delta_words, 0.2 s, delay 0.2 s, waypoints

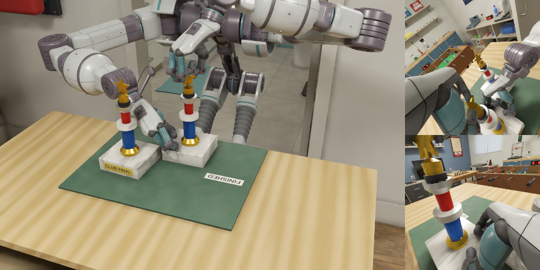R -89 672 1099, 61 78 9, 16 -1 -99, 20, tips 26 29 132, 25 85 134, 9 54 91. L -45 470 1102, 1 100 0, 73 0 68, 8, tips 24 -38 133, 26 -79 136, 9 -54 93. Camera 1558, -1 51 86, 100 1 0

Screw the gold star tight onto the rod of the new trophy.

R right 1 down 6 near 1 tipaway 0 open 2t498499501i499503501m500500499 L left 1 near 2 cw 10 close 3t499497498i500501499m500500500
